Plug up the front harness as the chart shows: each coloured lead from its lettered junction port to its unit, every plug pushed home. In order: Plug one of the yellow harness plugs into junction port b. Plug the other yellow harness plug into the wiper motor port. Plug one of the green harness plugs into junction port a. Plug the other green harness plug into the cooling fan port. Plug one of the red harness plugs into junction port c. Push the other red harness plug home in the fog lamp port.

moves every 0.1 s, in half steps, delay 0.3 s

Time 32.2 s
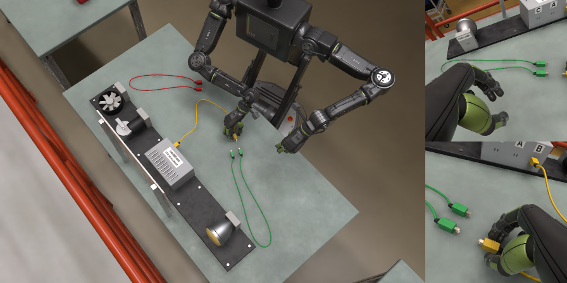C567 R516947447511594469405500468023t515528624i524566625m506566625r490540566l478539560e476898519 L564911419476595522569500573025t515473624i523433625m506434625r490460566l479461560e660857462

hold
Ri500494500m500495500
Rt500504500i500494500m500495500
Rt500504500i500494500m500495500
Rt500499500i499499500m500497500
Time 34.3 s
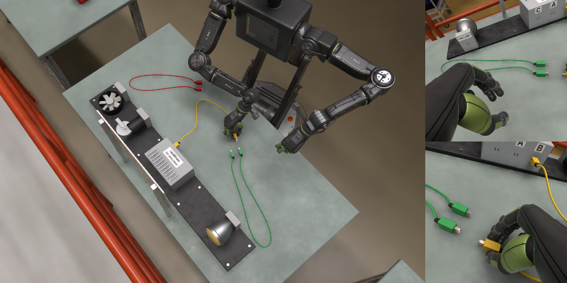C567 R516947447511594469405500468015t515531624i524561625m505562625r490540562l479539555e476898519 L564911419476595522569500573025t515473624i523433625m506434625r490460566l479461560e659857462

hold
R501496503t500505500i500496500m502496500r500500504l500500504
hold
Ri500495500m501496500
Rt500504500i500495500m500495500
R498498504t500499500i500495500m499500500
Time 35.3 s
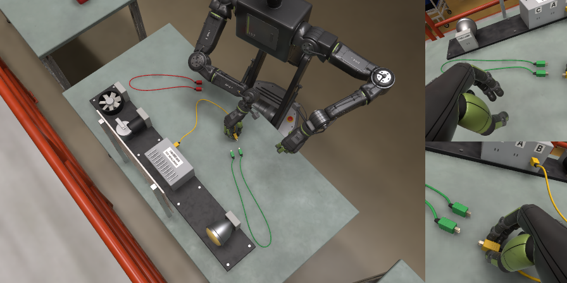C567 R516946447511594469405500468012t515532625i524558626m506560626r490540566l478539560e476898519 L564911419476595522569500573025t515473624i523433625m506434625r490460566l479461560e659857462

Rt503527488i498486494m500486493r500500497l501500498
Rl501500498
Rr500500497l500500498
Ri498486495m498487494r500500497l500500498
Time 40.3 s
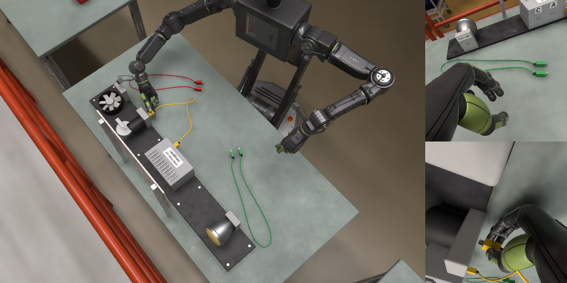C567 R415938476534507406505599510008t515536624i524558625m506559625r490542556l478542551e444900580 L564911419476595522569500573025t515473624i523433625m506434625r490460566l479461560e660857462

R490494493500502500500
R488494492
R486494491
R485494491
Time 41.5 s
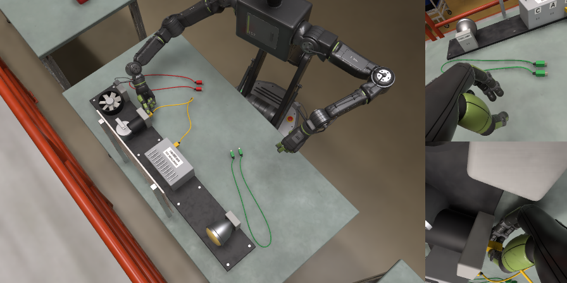C567 R412938474535508407506599511008t511536623i522558625m506560625r490543556l478542551e444899574 L565911420476595522569500573025t515473624i523433625m506434625r490460566l479461560e659857462

hold
hold
R498500499
R501500503
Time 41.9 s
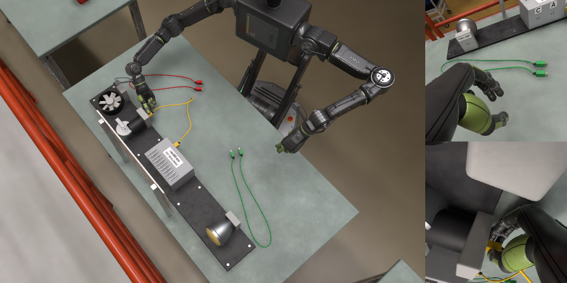C567 R413938474535508407506599511008t512536623i524558625m506560625r490543556l478542551e443899574 L564911419476595522569500573025t515473624i523433625m506434625r490460566l479461560e659857462

R503500504
R505500504
hold
hold
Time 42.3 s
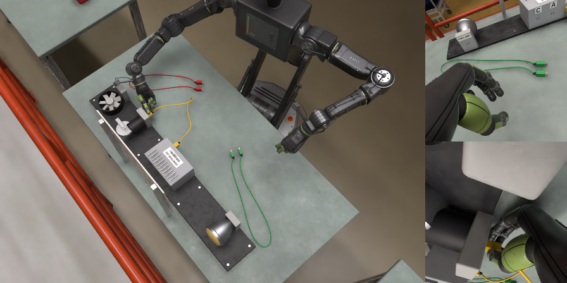C567 R413938474535508407506599511008t513536623i524558625m506560625r490543556l478542551e444900575 L564911419476595522569500573025t515473624i523433625m506434625r490460566l479461560e659857462

hold
Rt503521491i498490496m499490495 Lt500499500
Rt501507498i499497499m500496499 Lt500494499i500502499m500503499r500500499l500500499
R501500503t500499500i500501500m500501500 Lt500499500i501500500m500501500r500500499l500499500
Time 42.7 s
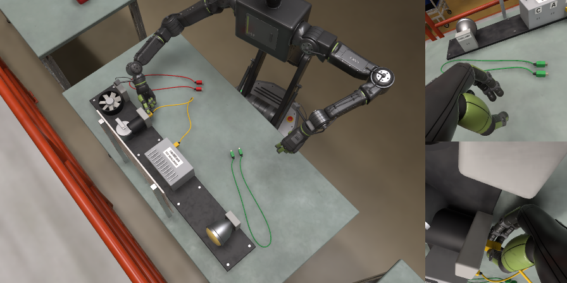C567 R413938474535508407506599511008t513536624i524558625m506560625r490543556l478542551e444900576 L564911419476595522569500573025t515473624i523433625m506434625r490460566l479461560e659857462

Rt500497500i500503500m500503500 Lr499500500l500499500
Rt500496500i500505500m500505500 Li500500501r500500501l500500501
Rt501493500i500507500m500507500r500500503l501498502
R502498501t502494500m500504500r500499504l500499503
Rt502497500r500498507l500499504 Ll500500499
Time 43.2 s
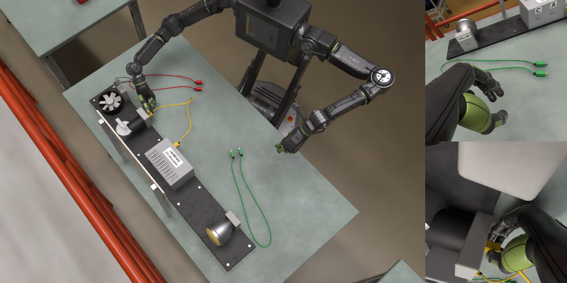C567 R413938474535508407506599511012t513533624i524559625m506561625r490543556l478542551e444900576 L564911419476595522569500573021t515471624i524434625m506435625r490460566l479461560e660857462

Rl500499503
R499496506r500500503l501497504
R487492527r500500502l501498503 L504498502
R478484547r500500502l501500503 L505498503500502500500
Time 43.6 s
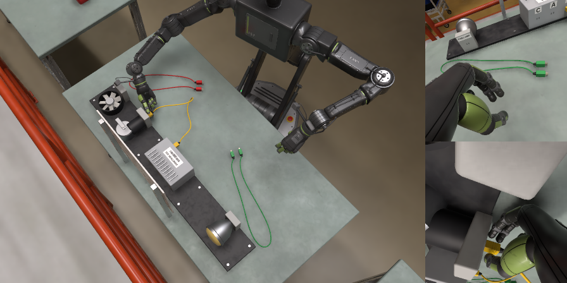C567 R413938474535508407506599511025t515526624i524566625m506567625r490542560l478541554e444900576 L564911419476595522569500573022t515472624i524435626m506435625r490460567l479461560e660857462

R487450551497492507500l500500502 L509500504500504500500
R501418545493482514500r500499501 L515504505499506502500
R510422536489470524500r500499501l500500501 L531508506498508504500
R514446527485462533500 L549514503498510504500
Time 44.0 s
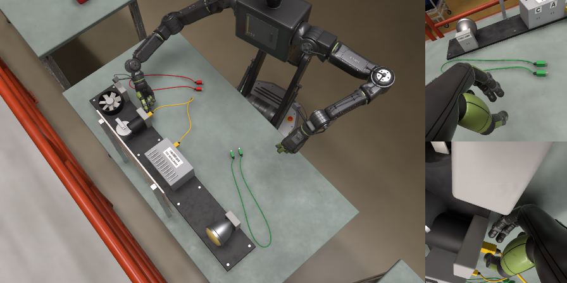C567 R411937479535508407506599511025t515527624i524566625m506567625r490541564l479539558e443899580 L565911419477595523569500572022t515472624i524435626m506435625r490460566l478461559e660856462

R513468519482458534500 L572520501498508504500
R511482519482456534500 L590526502498502504500
R509488518481456535500 L587526503499496502500
R511488519480456537500 L576524507501492498500
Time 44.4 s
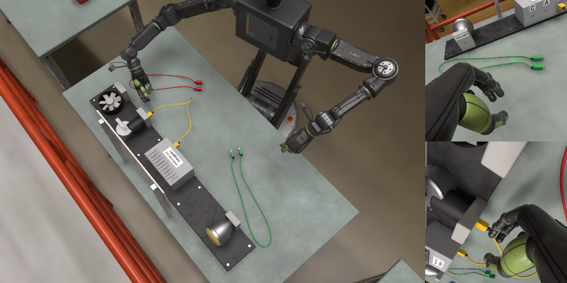C567 R412922488552509415487599502025t515527624i524566625m506567625r490540566l479539560e441893587 L571913420476594523573502568022t515472624i524435626m506435625r490460566l478461559e660843464

R511490519481456535500 L558518508503490495500
R511490519481456535500 L542512504503490495500
R512490517479456534500 L523508502
R512488517479456534500 L508502502501498498500
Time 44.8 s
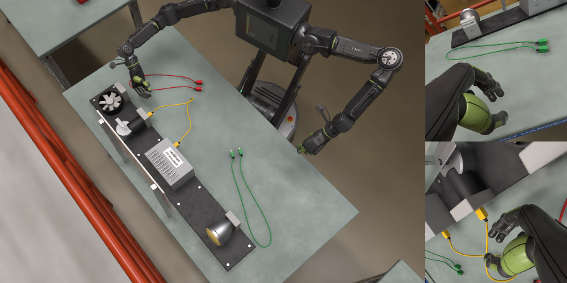C567 R415919492575514435464591480025t515527624i524566625m506567625r490540566l479539560e440893586 L589919420475594522572503569022t515472624i524435626m506435625r490460566l478461559e664837472

R514488518479456534500 L501498503
R514488518479456534500
R516488518479454534500
R516486518478454534500
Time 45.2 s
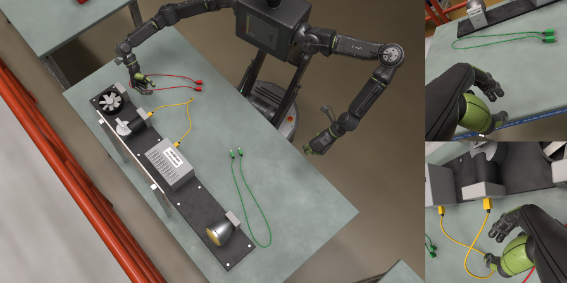C567 R418918497587528459454575452025t515527624i524566625m506567625r490540566l479539560e439892585 L595921420476595522569500573022t515472624i524435626m506435625r490460566l478461559e665835474

R516486518478456532500e495490502
R517488519478456532500e495488506
R517488521478454532500
R517488521478454532500
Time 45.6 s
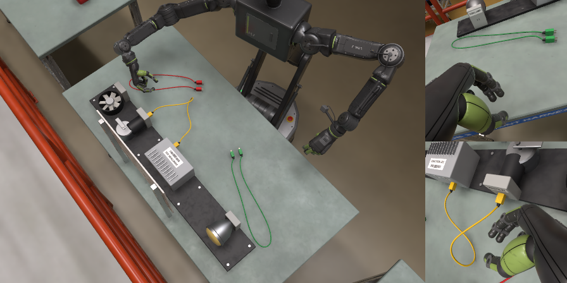C567 R421916501587546484459553426025t515527624i524566625m506567625r490540566l479539560e439891584 L595921421476595522568500573022t515472624i524435626m506435625r490460566l478461559e665835474

R519488520478454532500
R519488520477454529500
R518488522477452529500
R518488522477452529500
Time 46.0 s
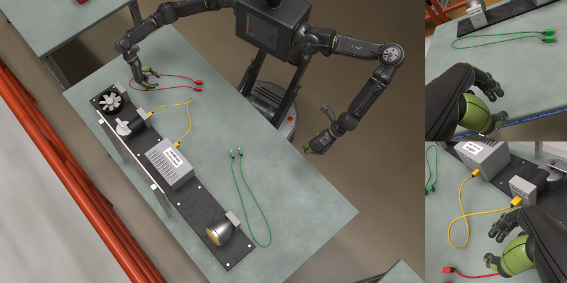C567 R424915506576565504478531407025t515527624i524566625m506567625r490540566l479539560e438889585 L595921421476595522568500573022t515472624i524435626m506435625r490460566l478461559e665835474

R518488522478454527500
R520490523478454527500
R518490522480458524500
R516492518484464519500
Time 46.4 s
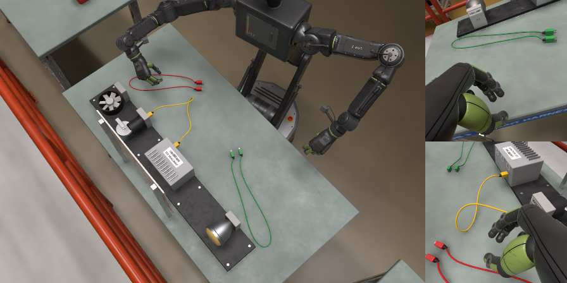C567 R428913511556582515509512401025t515527624i524566625m506567625r490540566l479539560e438888587 L595921421476595522569500573022t515472624i524435626m506435625r490460566l478461559e665835474

R511494514489474515500
R506494510491482509500
R504496506496490505500
hold
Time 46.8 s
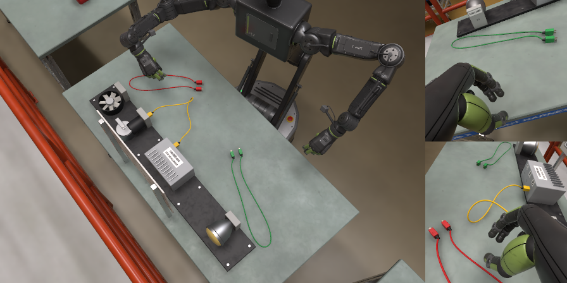C567 R430912515534593516538502408025t515527624i524566625m506567625r490540566l479539560e438888590 L595921421476595522569500573022t515472624i524435626m506435625r490460566l478461559e665835474

hold
hold
hold
hold
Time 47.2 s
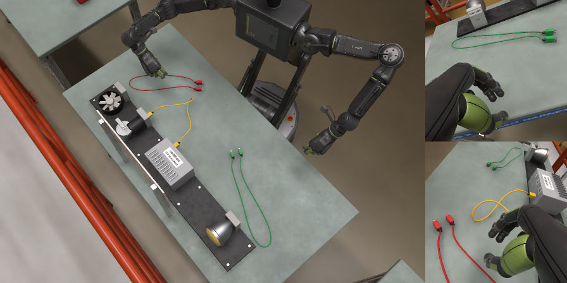C567 R431911517529595515546500411025t515527624i524566625m506567625r490540566l479539560e438887591 L595921421476595522569500573022t515472624i524435626m506435625r490460566l478461559e665835474

L502498501
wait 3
B501500493
B503500481
B505500466
B507500454
B509500443
